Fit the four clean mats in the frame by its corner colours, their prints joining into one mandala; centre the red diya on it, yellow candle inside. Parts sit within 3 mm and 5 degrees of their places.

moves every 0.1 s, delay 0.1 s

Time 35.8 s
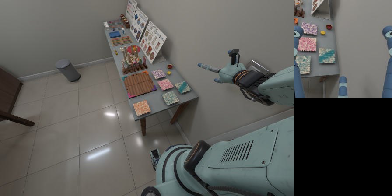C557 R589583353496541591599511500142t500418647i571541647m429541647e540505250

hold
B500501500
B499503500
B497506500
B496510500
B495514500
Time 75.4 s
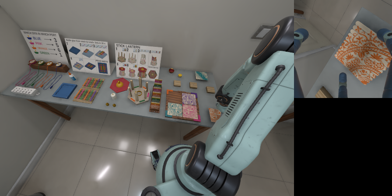C557 R642665324554584491417554512128t500427647i563536647m439535647e584532306

R500510500
R500506500
R500504500
hold
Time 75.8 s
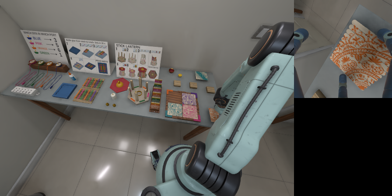C557 R642669324554584491417554513130t500427647i563536647m437536647e586535308

hold
hold
Ri491495502m510495502
hold
Ri490494502m512494502
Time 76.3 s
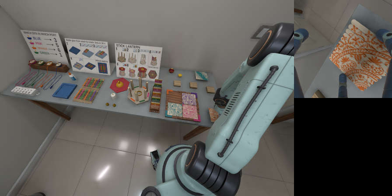C557 R642668324554584491417554513120t500427646i558532648m443532648e586535308

Ri488495501m512495501
Ri487496501m513496501
Ri486497501
Ri487498501m513498501
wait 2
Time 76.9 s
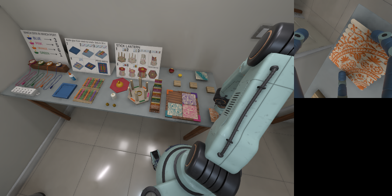C557 R642669324554584491417554513117t500427647i556530648m444530648e586535308

R500492501
R498483502500498500500
R489481509499488503500
R480484516497476505500
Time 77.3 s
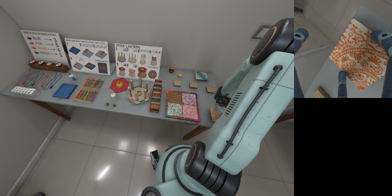C557 R640663326553585495415553506117t500427647i556530648m444530648e582530305

R473487522495468506500
R469491525495464507500
R466494527495462507500
R465496526496461507500
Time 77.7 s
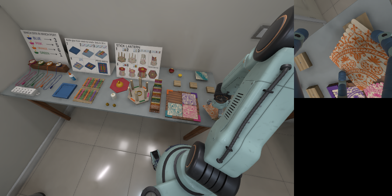C557 R626659337542590514421544457117t500427646i556530648m444530648e576524300

R464497525497461507500
R464498524497462507500
R464498523498462507500
R465498522499463506500
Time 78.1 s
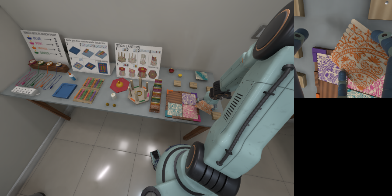C557 R608658349518594529460534415117t500427646i556530648m444530648e572522299

R464499521501463506500
R464499520502463506500
R464500519502462506500
R463501518503462506500
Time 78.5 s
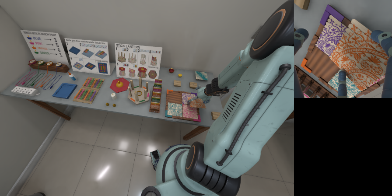C557 R593658357496594534504534406117t500427646i556530648m444530648e572523301

R464501516504462506500
R464501515505462506500
R465502514506463506500
R465503513506462507500
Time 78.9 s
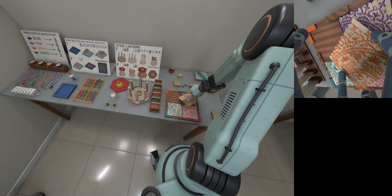C557 R576658363470591530551542424117t500427646i556530648m444530648e572527306

R467504512507462507500
R468506511508463507500
R471509510508466507500
R475512509507470506500
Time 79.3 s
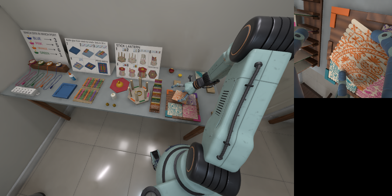C557 R562661367449584517577554466117t500427646i556530648m444530648e573535314

R483514506506478505500
R490515504504487504500
R496510502502495502500
R499504500
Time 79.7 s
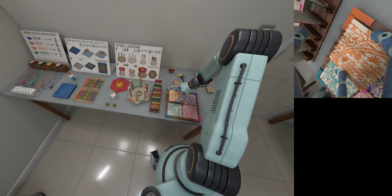C557 R556666369442581509580559487117t500427646i556530648m444530648e573542320

hold
R500500500500500500500
R500500500
R499503500
R499505501500500499500
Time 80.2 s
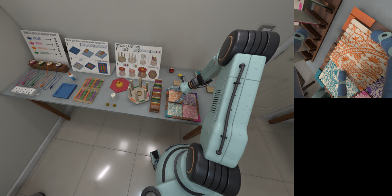C557 R556666369442581509580559488117t500427646i556530648m444530648e573543320

R499506501
R500506500
R500504500
R500503501
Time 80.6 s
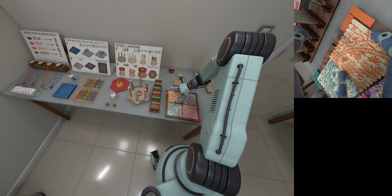C557 R556669369442581509580558488117t500427646i556530648m444530648e573544321

hold
hold
Ri504503500m496502500
Ri505503500m495503500
Ri506503499m494504499
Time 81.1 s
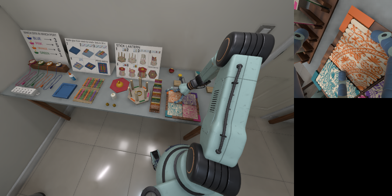C557 R556669369442581509580558488118t500427646i557530649m444530649e573544322

Ri508504498m492505498
R500501499i506504499m490506498
Ri502502500m490506497
Ri499500501m489507497
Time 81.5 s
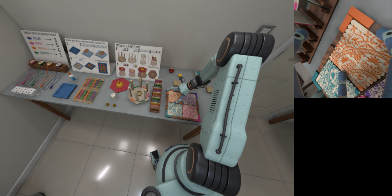C557 R556669369442581509580558488124t500427646i563534648m443531648e573544322

hold
Ri498499501
Rm490508497
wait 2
R500497498
R500492498m490508497
R500488499m493504498
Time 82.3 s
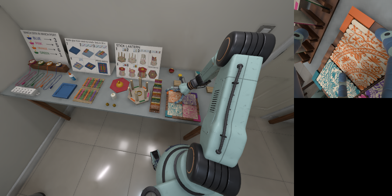C557 R556667369442581509580558488131t500426646i562534649m434538646e573543321

R500487500i501501499m504498500
R500492500i501502498m506497501
R500497500m506497501
Rm504498501
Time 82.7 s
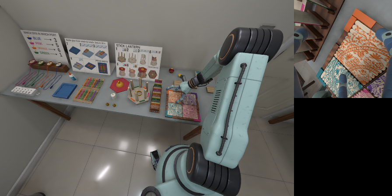C557 R556664369442581509580558488128t500426646i562535647m439535647e572541319

hold
Rt500506500i495498500m506497500
Rt500516503i488494502m511494501
Rt500516503m511494501
Rt500516502i490494501m510494500
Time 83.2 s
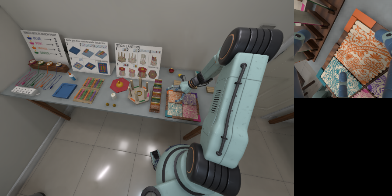C557 R556664369442581509580558488104t500440649i554531648m449529648e572541319

Rt500516501i493496500m507496500
Rt500516500i495497499m505497499
Rt500516499i496498499m503498499
Rt500515498i496498499
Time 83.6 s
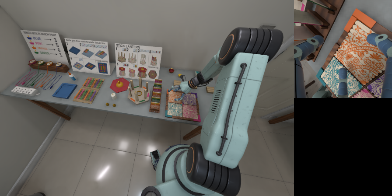C557 R556664369442581509580558488082t500457650i547527648m456525647e572541319

Rt500514499i496498499
Rt500512499
Rt500512498
hold
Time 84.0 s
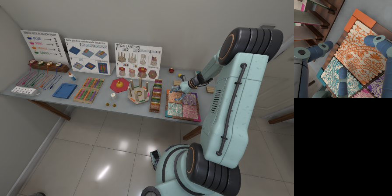C557 R556664369442581509580558488066t500475648i543525647m458524647e572541319

Rt500504499
R499501500
R495503501
R490506502
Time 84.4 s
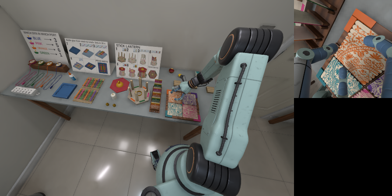C557 R555664369442581509580558488062t500481646i543525647m458524647e572541320

R487509502
R487510502
R491509501
R496506500
